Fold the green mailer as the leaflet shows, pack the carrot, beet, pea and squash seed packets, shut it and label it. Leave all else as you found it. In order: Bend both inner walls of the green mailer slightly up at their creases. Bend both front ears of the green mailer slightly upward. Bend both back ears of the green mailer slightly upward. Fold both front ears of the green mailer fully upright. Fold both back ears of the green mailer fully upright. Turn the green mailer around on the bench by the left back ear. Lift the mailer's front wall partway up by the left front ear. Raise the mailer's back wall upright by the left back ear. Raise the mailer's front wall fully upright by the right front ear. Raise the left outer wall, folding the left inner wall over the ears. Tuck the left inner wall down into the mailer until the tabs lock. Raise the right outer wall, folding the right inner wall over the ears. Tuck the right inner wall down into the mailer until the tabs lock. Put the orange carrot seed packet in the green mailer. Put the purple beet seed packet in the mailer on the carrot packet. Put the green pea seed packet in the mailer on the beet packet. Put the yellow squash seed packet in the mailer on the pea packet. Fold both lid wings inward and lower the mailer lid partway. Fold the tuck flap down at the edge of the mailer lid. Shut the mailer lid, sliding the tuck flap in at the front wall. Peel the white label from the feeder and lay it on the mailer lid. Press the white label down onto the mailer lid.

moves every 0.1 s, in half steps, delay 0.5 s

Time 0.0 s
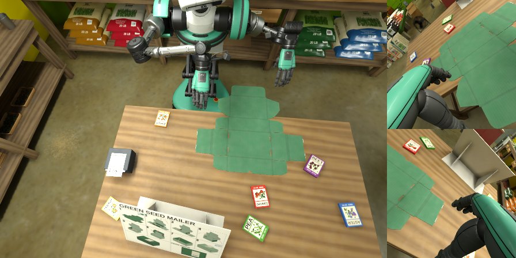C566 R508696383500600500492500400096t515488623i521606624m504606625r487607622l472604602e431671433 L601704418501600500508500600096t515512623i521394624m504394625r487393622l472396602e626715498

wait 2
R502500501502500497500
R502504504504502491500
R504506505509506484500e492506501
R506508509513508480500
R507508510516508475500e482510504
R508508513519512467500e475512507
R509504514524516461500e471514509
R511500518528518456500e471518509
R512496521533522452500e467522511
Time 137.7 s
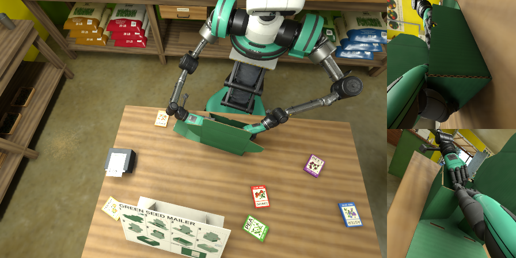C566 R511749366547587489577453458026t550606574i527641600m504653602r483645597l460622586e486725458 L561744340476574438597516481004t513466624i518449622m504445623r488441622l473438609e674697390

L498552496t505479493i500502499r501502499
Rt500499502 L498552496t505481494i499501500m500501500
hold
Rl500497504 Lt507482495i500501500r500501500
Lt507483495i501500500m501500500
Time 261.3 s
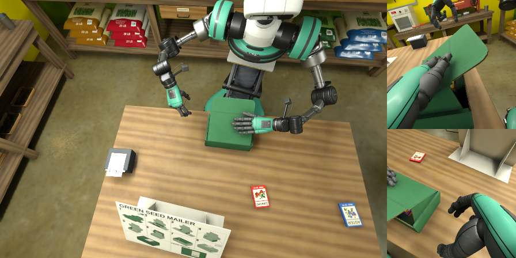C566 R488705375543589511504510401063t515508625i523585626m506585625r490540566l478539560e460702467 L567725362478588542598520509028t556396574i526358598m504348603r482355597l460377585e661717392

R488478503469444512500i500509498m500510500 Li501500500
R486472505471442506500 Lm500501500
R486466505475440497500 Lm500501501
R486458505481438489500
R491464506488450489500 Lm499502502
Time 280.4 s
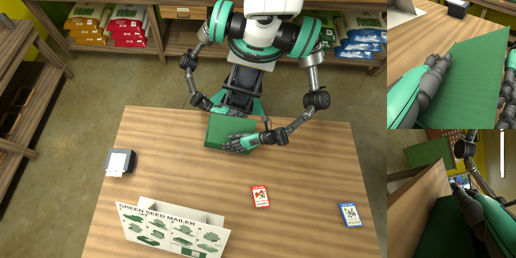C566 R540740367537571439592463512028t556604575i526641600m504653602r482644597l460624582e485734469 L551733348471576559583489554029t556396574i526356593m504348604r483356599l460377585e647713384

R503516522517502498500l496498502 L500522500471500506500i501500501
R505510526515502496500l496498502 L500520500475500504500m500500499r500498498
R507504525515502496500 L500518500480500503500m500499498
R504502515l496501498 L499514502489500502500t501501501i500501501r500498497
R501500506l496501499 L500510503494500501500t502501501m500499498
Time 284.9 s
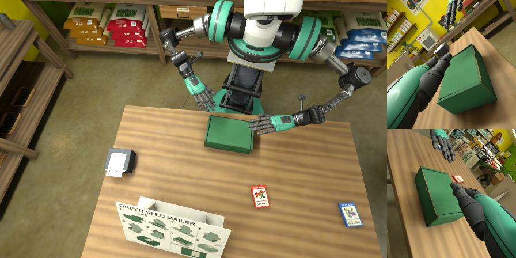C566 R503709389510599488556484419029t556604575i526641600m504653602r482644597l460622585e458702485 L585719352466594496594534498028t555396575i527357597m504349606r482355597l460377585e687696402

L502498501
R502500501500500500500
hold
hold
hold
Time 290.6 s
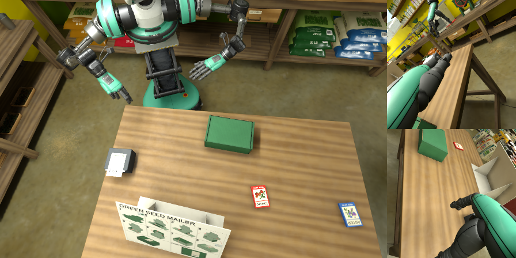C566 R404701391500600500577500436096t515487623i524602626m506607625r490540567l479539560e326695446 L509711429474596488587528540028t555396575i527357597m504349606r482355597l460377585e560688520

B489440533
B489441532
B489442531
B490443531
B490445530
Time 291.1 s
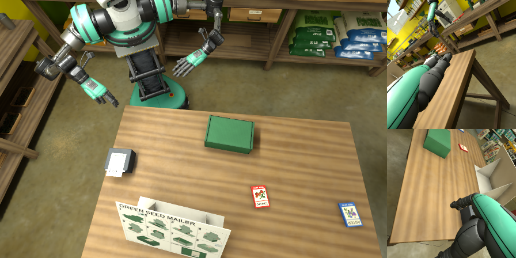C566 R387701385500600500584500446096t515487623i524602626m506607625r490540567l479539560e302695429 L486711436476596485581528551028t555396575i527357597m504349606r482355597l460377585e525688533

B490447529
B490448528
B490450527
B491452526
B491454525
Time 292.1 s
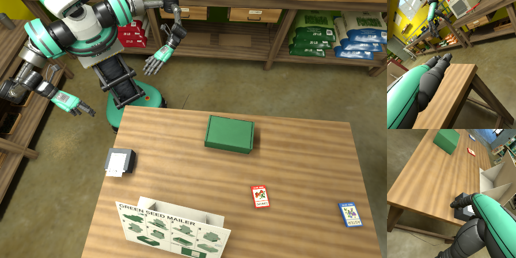C566 R359701370500600500594500466096t515487623i524602626m506607625r490540567l479539560e267695395 L445711441480596480568528567028t555396575i527357597m504349606r482355597l460377585e461688545

B493468517
B494471516
B495474515
B495476513
B496479511
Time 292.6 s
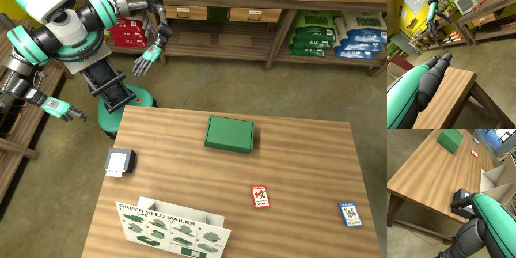C566 R349701362500600500596500474096t515487623i524602626m506607625r490540567l479539560e254695377 L429711441482596478562528573028t555396575i527357597m504349606r482355597l460377585e433688545

B496482510
B497485508
B497487507
B498490505
B499493504
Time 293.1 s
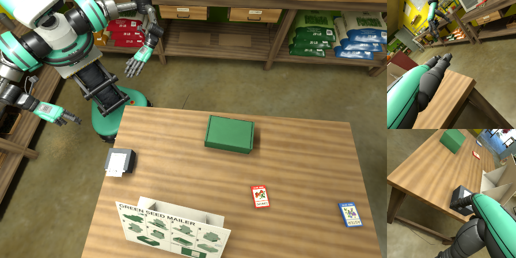C566 R344701358500600500598500478096t515487623i524602625m506607625r490540567l479539560e249695369 L420711440483596478558528576028t555396575i527357597m504349606r482355597l460377585e420688545

hold
B500498502
B502493506
B505484513
B509475520
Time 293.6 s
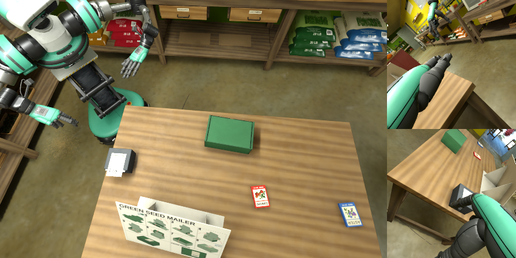C566 R341701355500600500598500481096t515487623i524602625m506607625r490540567l479539560e245695363 L414711439483596477556528578028t555396575i527357597m504349606r482355597l460377585e411688544

B513466527
B516458534
B519452540
B521447544
B523442548
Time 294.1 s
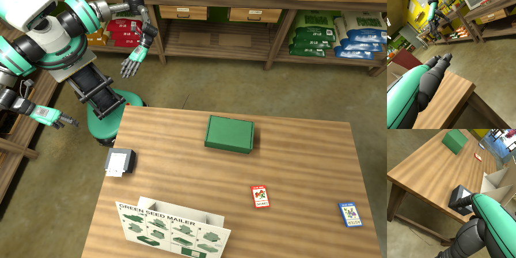C566 R343701353500600500599500484096t515487623i524602625m506607625r490540567l479539560e246695359 L414711439484596476554529579028t555396575i527357597m504349606r482355597l460377585e408688543

B524438552
B526435554
B527434555
B527434555
B526435554
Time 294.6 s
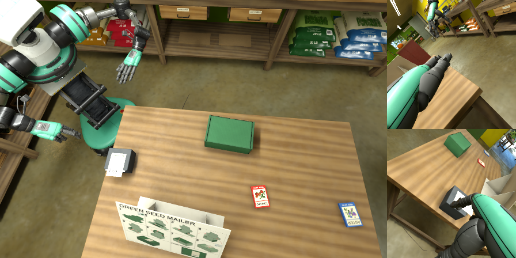C566 R351701333500600500600500499096t515487623i524602625m506607625r490540567l479539560e255695323 L407711430488596474541529587028t555396575i527357597m504349606r482355597l460377585e385688532

B525438552
B523441549
B521446546
B519451541
B517458535
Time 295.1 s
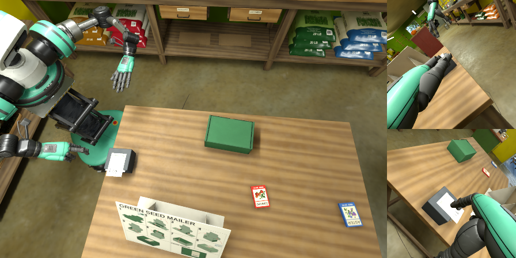C566 R364701314500600500598500518096t515487623i524602625m506607625r490540567l479539560e269695290 L402711419493596473525528593028t555396575i527357597m504349606r482355597l460377585e364688517

B513465528
B509474522
L499500504500500500500 B506483515
B503492507
hold
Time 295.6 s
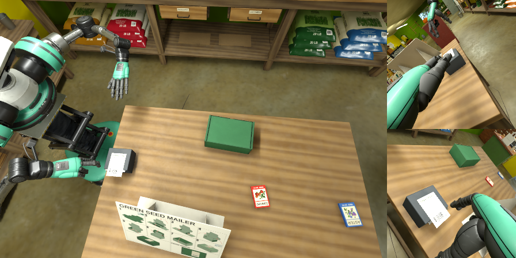C566 R380701298500600500594500534096t515487623i524603625m506607625r490540567l479539560e291695258 L399711408497596472509528596028t555396575i527357597m504349606r482355597l460377585e344688498

L499500504
hold
hold
hold
hold
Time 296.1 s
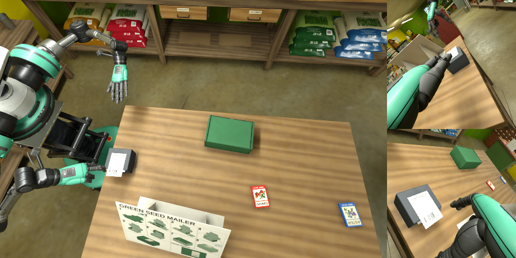C566 R386701293500600500592500539096t515487623i524603625m506607625r490540567l479539560e301695246 L399711404499596472503528596028t555396575i527357597m504349606r482355597l460377585e337688489

hold
hold
hold
hold
hold
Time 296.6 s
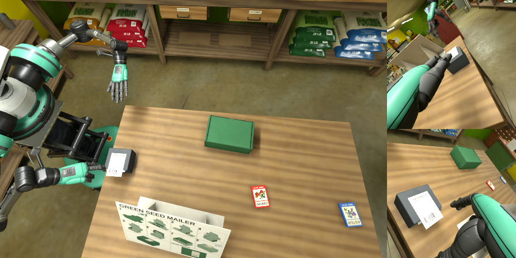C566 R386701294500600500592500539096t515487623i524603625m506607625r490540567l479539560e301695246 L399711405499596472503528596028t555396575i527357597m504349606r482355597l460377585e337688489

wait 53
R500500500501498498500t500503501i500499500m500499500
R504504495510490490500t500512502i500494501m500494500
R506510489518478483500t500517502i500489500m500488500
R507514488521474478500t499515501m500488500
R510514487522472477500t499511500m500488500
R510514487523472475500t500510500i500494499m500488500
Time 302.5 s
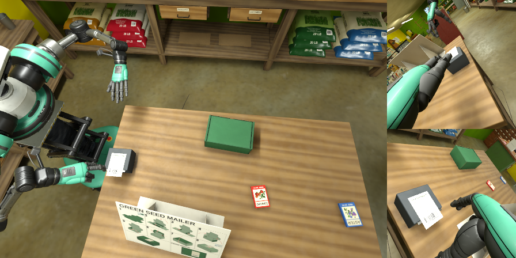C566 R386701294500600500592500539096t515487623i524604625m506607625r490540567l479539560e301695246 L399711405499596472503528596028t555396575i527357597m504349606r482355597l460377585e337688489

R510514487523474475500t500513500i500489500m500488500
R510516487522474477500t500512500i500488500m500488500
R510516487522474477500t500510500i500488500m500488500
R510516487522472477500t500509500i500488500m500488500
R510518487522472477500t500498500i500495500m500496500
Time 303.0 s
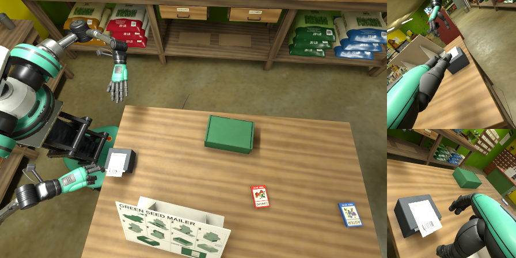C566 R388704292515597518580477555070t515506625i524592625m506591625r490540567l479539560e291697245 L399711405499596472503528596028t555396575i527357597m504349606r482355597l460377585e337688489

R511518488522474477500t500504499i500498500m500498499r500501499l500500499
R511520488522474477500t500502500i500498500m500497500l500501500
R511522488522472477500t500502500i500498500m500498500
R511526488521472478500t501506499i500496500m500496500r500500499l500500499
R512528487519474477500t500502500i500498500m500498500r499500500l500499500
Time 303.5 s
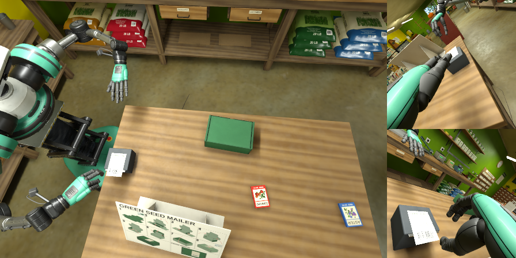C566 R391708289528586543557449564036t515522625i524574625m506573626r490540567l479539560e289710251 L399711405499596472503528596028t555396575i527357597m504349606r482355597l460377585e337688489

R514530485521474475500t500504500
R512532487522474477500t500507499i500497499m500497499r500500499l500500499
R511532488520476480500t500499500i500499500m501500500r500500501l500500501
R506520495511484488500i500499500m500501500
Rm500501501
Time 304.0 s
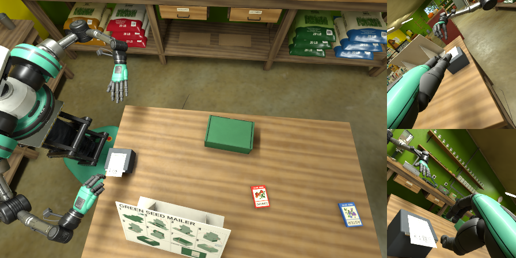C566 R394714286531566568525425561028t515526624i524570625m506569625r490540565l479539559e301722261 L399711405499596472503528596028t555396575i527357597m504349606r482355597l460377585e337688489

R500500500
hold
hold
R500520510
R499542519
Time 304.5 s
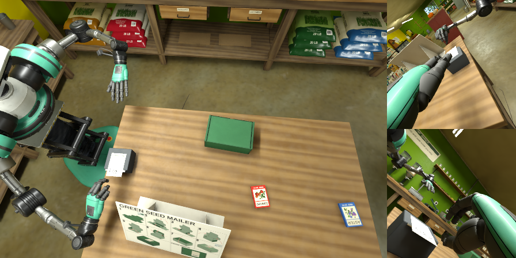C566 R397719285527551581504415552027t515527624i524568625m507568625r490540566l478539560e312723266 L399711405499596472503528596028t555396575i527357597m504349606r482355597l460377585e337688489

R499554524
R501550526t500503500i500498500m500497500
R501538528500498500500i500499500m500498499l501500499
R501524528t501510498i500496499m500495498r500500498l501501498
R501512528t500501500i500499500m500499500r500500499l501500500
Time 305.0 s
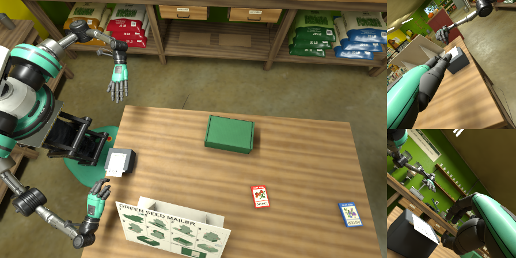C566 R397723286527552581504415553028t515525624i524568625m506568626r490540566l478539560e312723267 L399711405499596472503528596028t555396575i527357597m504349606r482355597l460377585e337688489

R501504528t500507498i500497499m500496499r500500499l500500499
R501498528t499497501i500500501m500501501r500500501l500500501
R503500527t500502500i500499500m500499500
R500500517t501508498i499496499m500496499r500500498l500501498
Rt500498500i500499500m500501500r500500501l501500500
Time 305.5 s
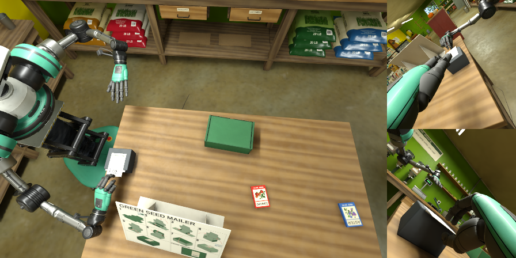C566 R397733293526552581504415553019t516531624i524566625m506565624r490540565l479539559e311728271 L399711405499596472503528596028t555396575i527357597m504349606r482355597l460377585e337688489

Rl500500501
Rt499497502i501501501m500499501r500500501
Rt500501501i500496500
Rt500503500m500496500
Rt500505500i500495500m500495500
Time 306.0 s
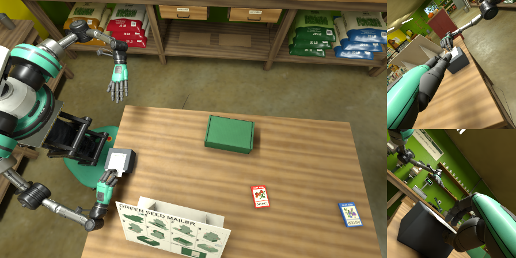C566 R397733299526552581504415553011t516536623i523563624m506562624r490540565l479540558e310730273 L399711405499596472503528596028t555396575i527357597m504349606r482355597l460377585e337688489

Ri500496500m500495500
Rt500504500i500496500m500495500
Rt500504500i500495500m500495500
Rt500504500i500495500m500495500
Rt500501500i500499500m500499500
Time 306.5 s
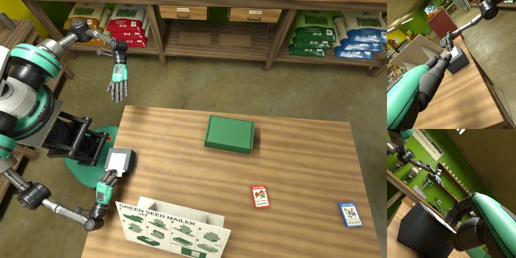C566 R397733299526552581504415553012t515533624i523560625m506560625r490540566l478539560e310730273 L399711405499596472503528596028t555396575i527357597m504349606r482355597l460377585e337688489

Rt501508497i499496498m500496498r500500499l501500499
Rt501516493i498493496m499493495r500500497l501500497
Rt502521491i498489495m499490494
Rt502517493m499489494r500500497l501500497
Rt502515494m499488494r500500497l501500497
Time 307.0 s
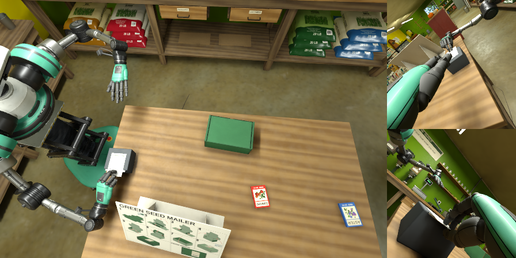C566 R397733299526552581504415553003t515537625i524556626m507555626r490540566l478539560e310730273 L399711405499596472503528596028t555396575i527357597m504349606r482355597l460377585e337688489

R500504500t502514494i497489496
Rr500500497l500500498
Rr500500497l500500498
Rl500500498e496496492
Re491488481
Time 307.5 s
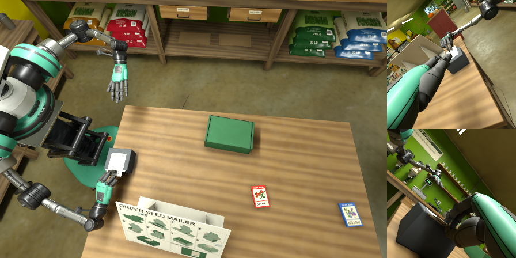C566 R397732299526551582504415553000t516542623i525555625m507555625r490540562l479539556e310730273 L399711405499596472503528596028t555396575i527357597m504349606r482355597l460377585e337688489

Ri498490496r500501498l500501498e489480472
Re489476467
Re489476467
R501500498r499501499l500501499
R500492500
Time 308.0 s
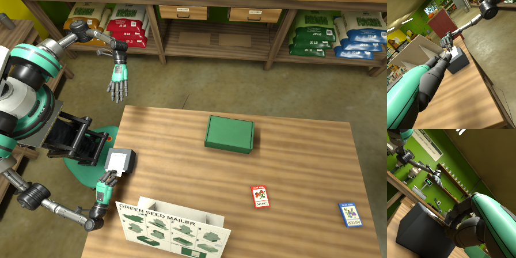C566 R397732299526551582504415552000t515542623i524555625m506555625r490540559l479539553e310730273 L399711405499596472503528596028t555396575i527357597m504349606r482355597l460377585e337688489

R502482501
R500476503r500502499l500501500
R500464507
R500456513
R502446521
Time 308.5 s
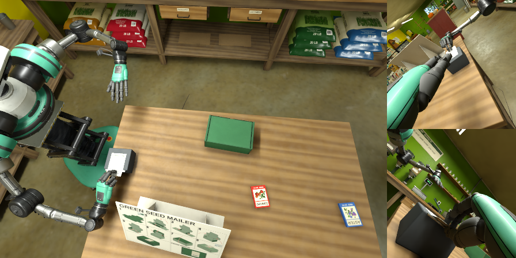C566 R397732299526552582504415553000t515542623i524555625m506554625r490541557l478541551e308725266 L399711405499596472503528596028t555396575i527357597m504349606r482355597l460377585e337688489

R503438527
R501428526
R501422518
R500426510e506480485
R499436504
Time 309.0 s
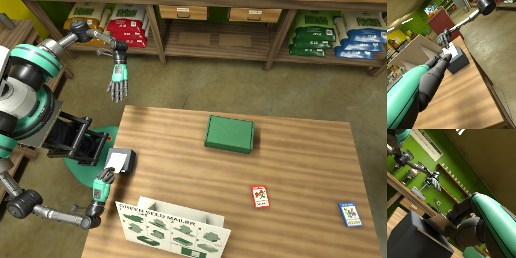C566 R397723302526552581504415553000t515543622i523553625m506553624r490543556l478542551e307724265 L399711405499596472503528596028t555396575i527357597m504349606r482355597l460377585e337688489

R498458506500512500500
R499480512500528500500
R498496516501536498500
R498500516501538498500
R498500516500538500500
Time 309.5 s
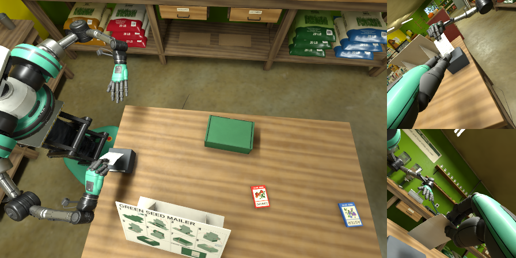C566 R398705306526552581504415553000t515543622i523553625m506553624r490543556l478542551e308721262 L399711405499596472503528596028t555396575i527357597m504349606r482355597l460377585e337688489

R500500517500540500500e439500492
R500500517500540500500e442494492
R500500517500538500500e447488488
R500498517501538498500t501513495m499490494e453476483
R500498517501540498500
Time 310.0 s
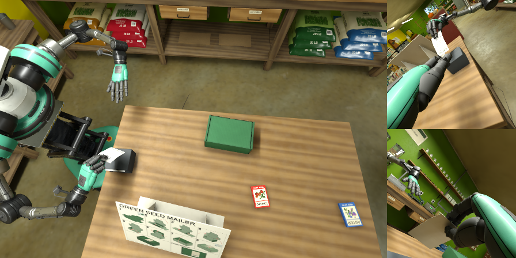C566 R398701309547552571518415550000t515543622i523553625m506553624r490543556l478542551e298722260 L399711405499596472503528596028t555396575i527357597m504349606r482355597l460377585e337688489

R501498516500534500500
R501498516500524500500
R500496513500520497500
R500496510500520497500
R502496504501528498500
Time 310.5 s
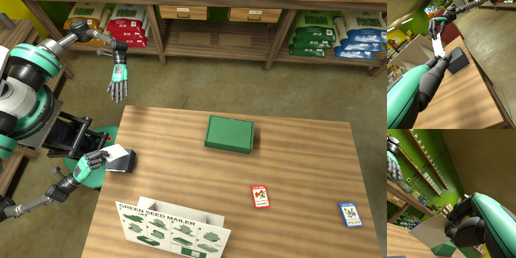C566 R399701313569552551534415541000t515543623i523553625m506553624r490543556l478542551e283719257 L399711405499596472503528596028t555396575i527357597m504349606r482355597l460377585e337688489

R504500505501536498500
R500504513499540502500
R501504518499540502500
R503502520499540502500
R504500518500538500500
